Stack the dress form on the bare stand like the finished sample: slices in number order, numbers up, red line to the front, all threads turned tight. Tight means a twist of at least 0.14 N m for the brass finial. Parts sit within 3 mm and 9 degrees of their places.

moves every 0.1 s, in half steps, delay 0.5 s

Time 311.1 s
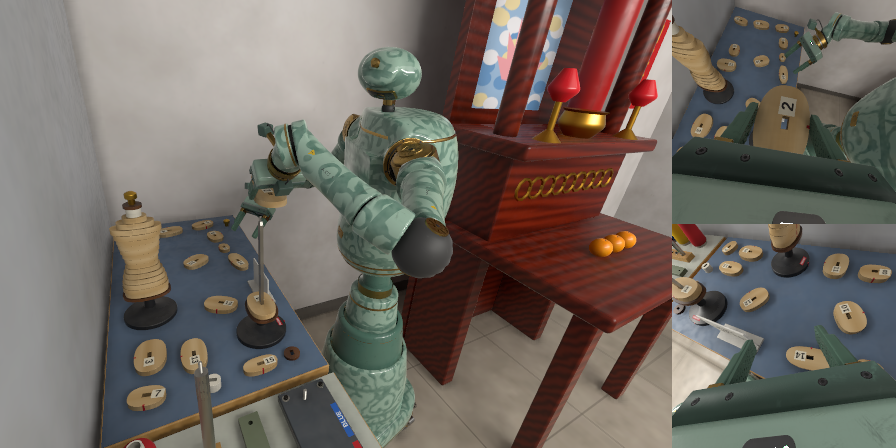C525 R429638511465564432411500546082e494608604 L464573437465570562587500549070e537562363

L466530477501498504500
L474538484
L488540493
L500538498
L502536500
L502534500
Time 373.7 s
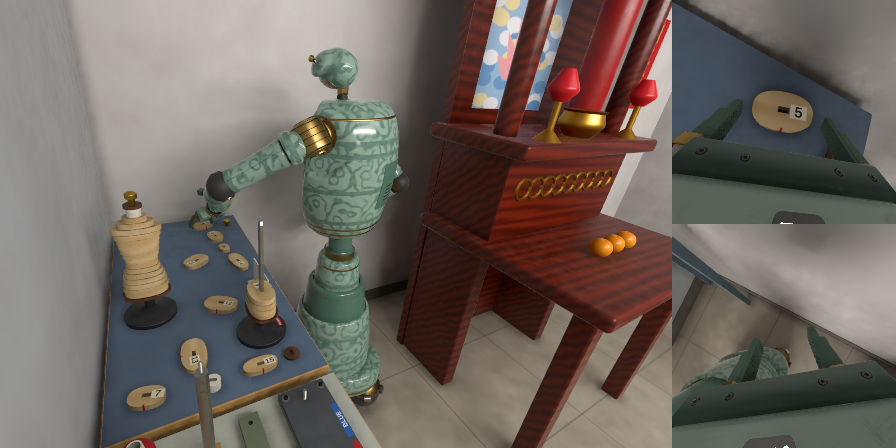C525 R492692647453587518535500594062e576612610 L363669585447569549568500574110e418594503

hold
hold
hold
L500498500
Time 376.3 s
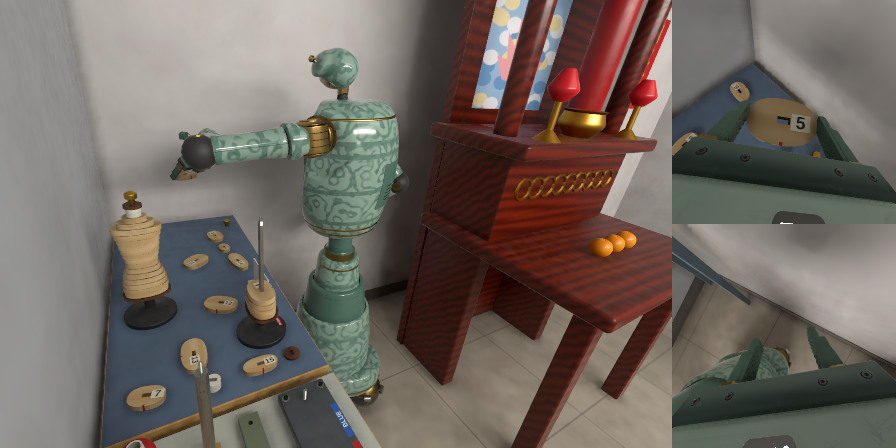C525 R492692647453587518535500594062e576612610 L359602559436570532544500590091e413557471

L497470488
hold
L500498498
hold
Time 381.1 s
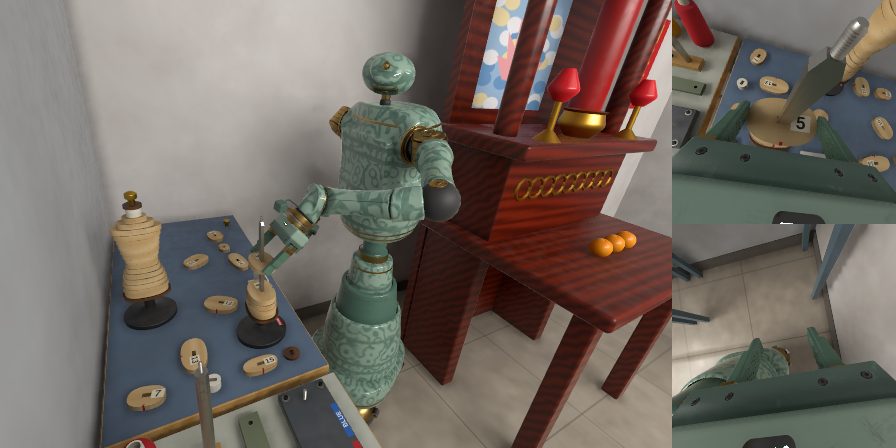C525 R467692597457587475449500586062e549612639 L460622430436569465451498587091e561568426

hold
hold
hold
hold
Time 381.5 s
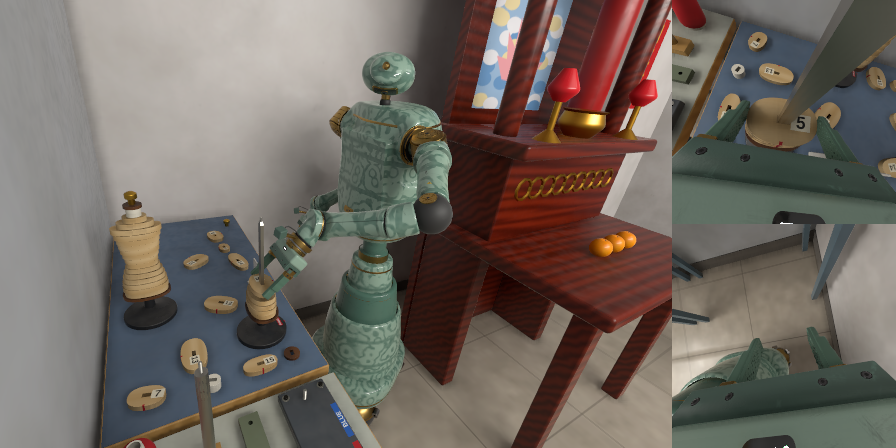C525 R467692597457587475449500586062e549612639 L461636430436569465450499587107e560574427

L519482512
L538460524e533476490
L552442529500496500500e540468489
L555428526500492500500
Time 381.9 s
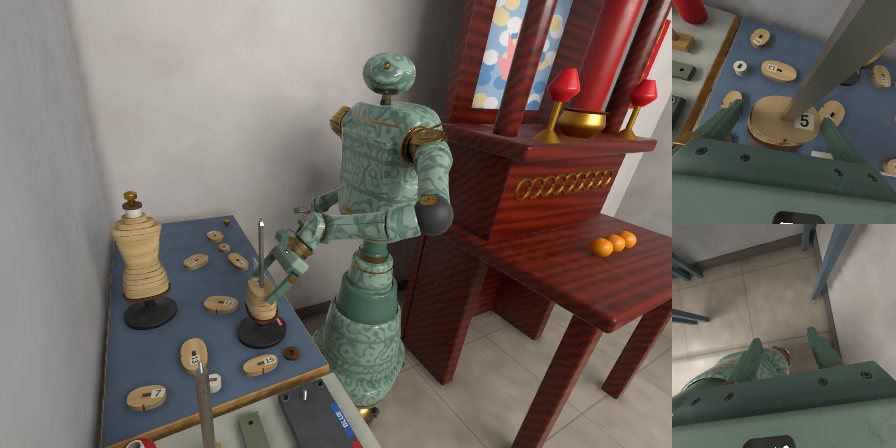C525 R468692597457587475449500586062e549612639 L461636429437569464450499587107e560574427

L542414511500488500500
L523404495500484500466
L515398484502482500500
L512396481502482500500
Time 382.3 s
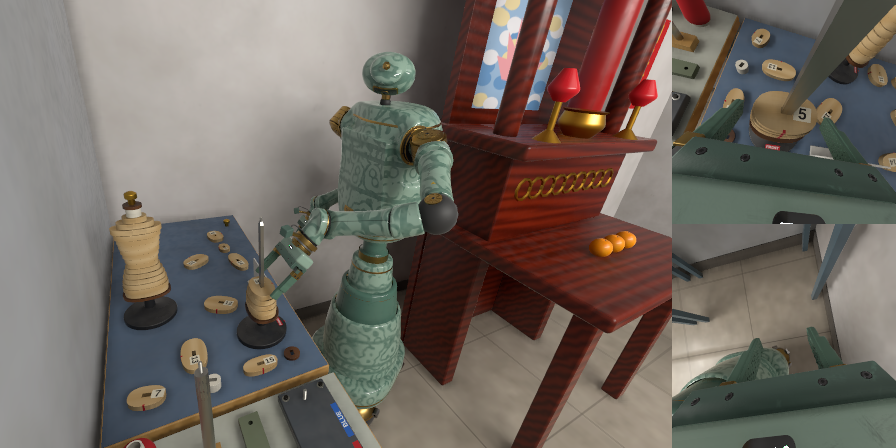C525 R468692597457587475449500586062e549612639 L466631433437569464450499586107e565570426

L513398476500482500500e501456496
L514398472500480502500e503454495
L518404463500476502500e505458497
L523412456500474500500
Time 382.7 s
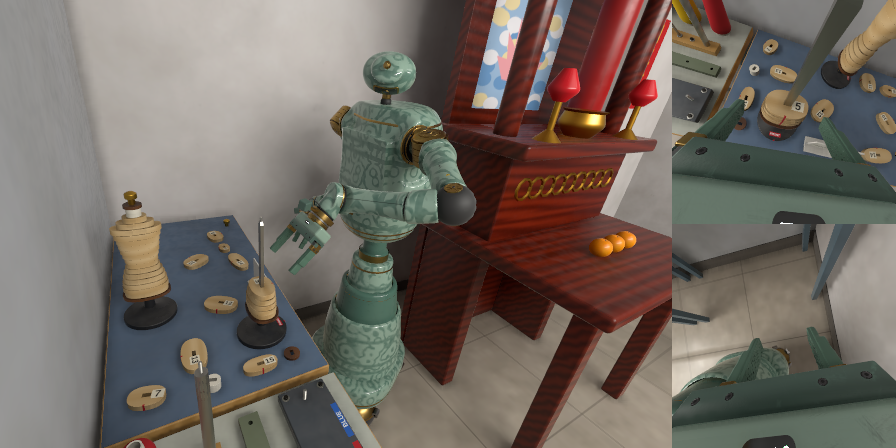C525 R468692597457587475449500586062e549612639 L474612434440569459442498581076e570563424

L523438458500476500500
L519470467500480500500
L510488481500488500500
L503496493
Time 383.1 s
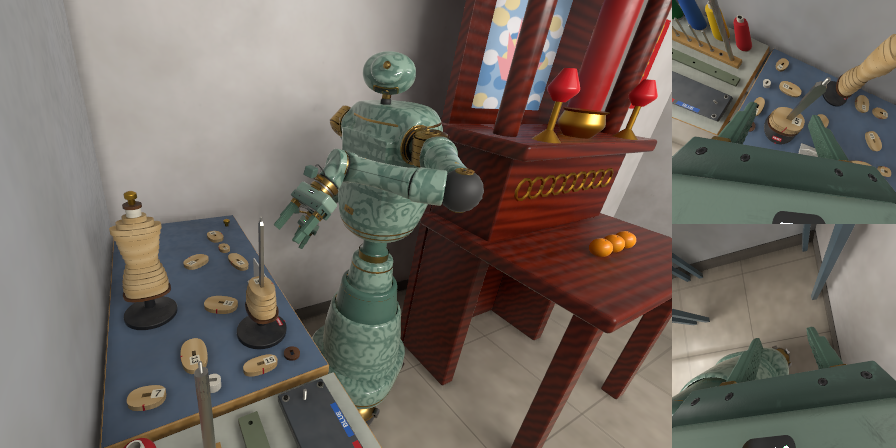C525 R468693597457587475449500586062e549612639 L477590429446569452431496572073e572554423

hold
hold
B501500499
B503500493
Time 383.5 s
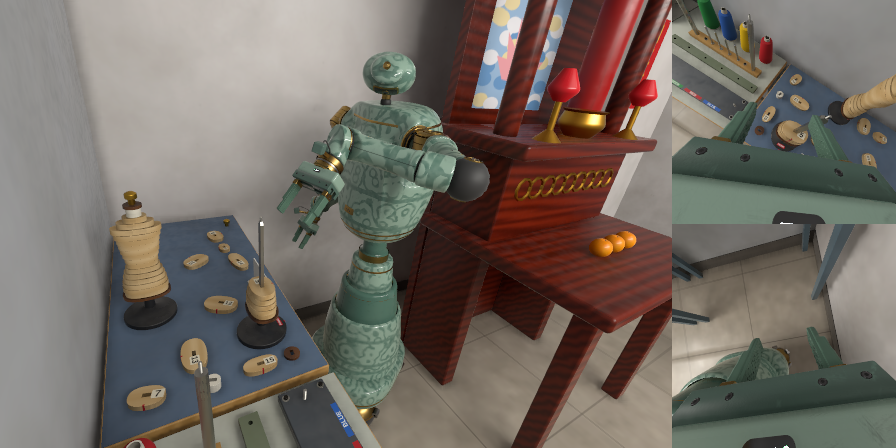C525 R468692597457587475449500586062e549612639 L482580421454569444420496560073e572550423

B506500484
B509500475
B512499466
B515499458
B518499451
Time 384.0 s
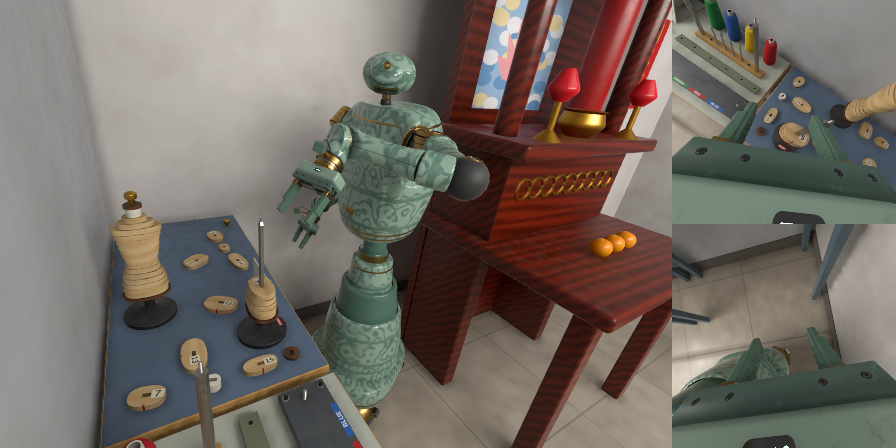C525 R468692597457587475450500586062e549612639 L481579421454569444420496560073e571550423

B521499444
B524498436
B525498432
B527498427
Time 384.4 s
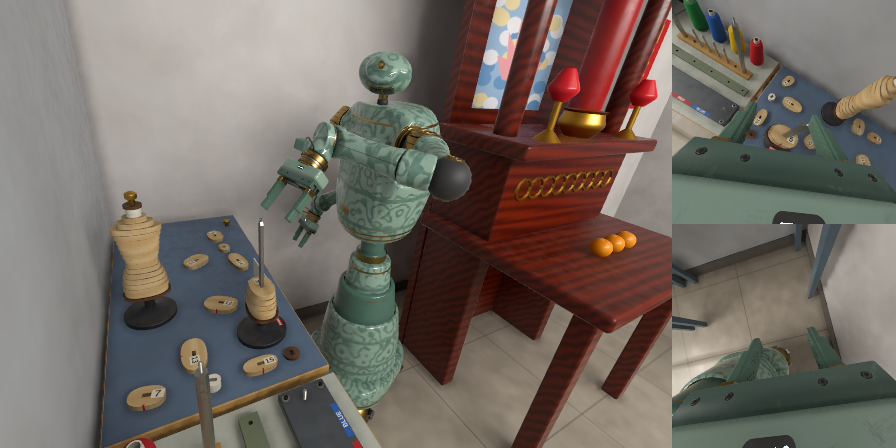C525 R467692602455587479457500590062e553612636 L466580426449569448426496567073e553550419

B528498424
B529498420
B530497419
B531497417
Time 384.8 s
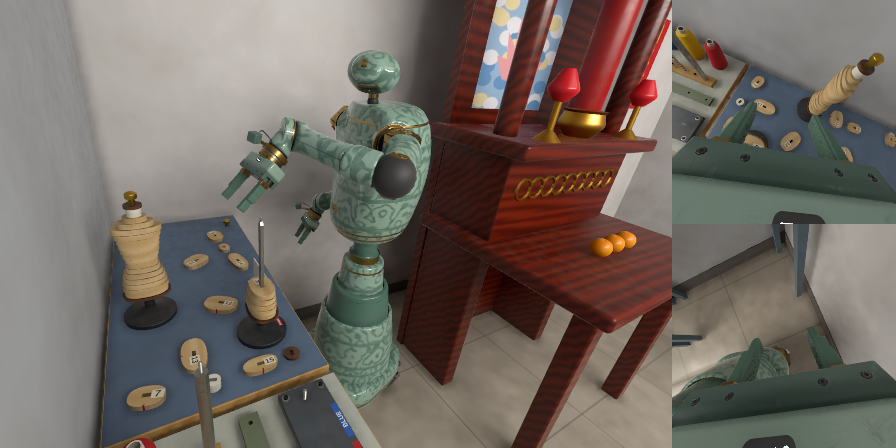C525 R467692612452587487474500597062e558612631 L435580439441569458439496579073e518550417

B531497417
B530498419
B529498420
L502498500 B528497424
